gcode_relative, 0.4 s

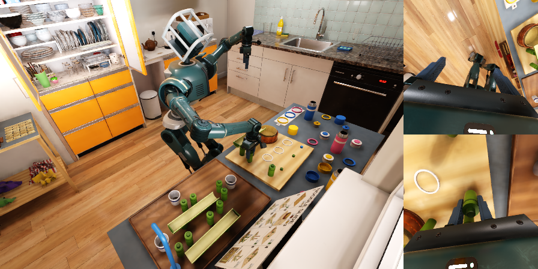R 483 -209 77, 0 0 -100, -42 -91 0, 30. L 302 359 388, 1 0 -100, 34 -94 1, 110. Base. Camera 596 -1062 896, -34 71 -62, 92 39 -6

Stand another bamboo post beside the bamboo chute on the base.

T1 G91 G1 X-0.1 Y0.0 Z-12.3 A0.0 B0.0 C0.0 S24.0
